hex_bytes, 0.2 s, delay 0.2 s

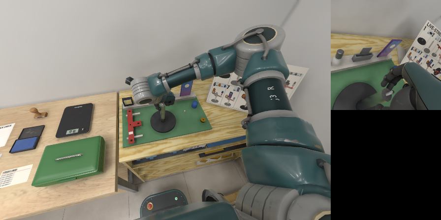R -13 473 380, 1 100 3, 65 -3 76, 34, tips 14 22 124, 23 71 125, 6 71 125, -10 40 65, -21 39 59. Base. Head -13 53. Camera 631, 0 80 60, 100 0 0

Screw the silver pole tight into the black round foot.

7F48118067F68002A1A54800800800800800800800800800800800800800800800800800800800800
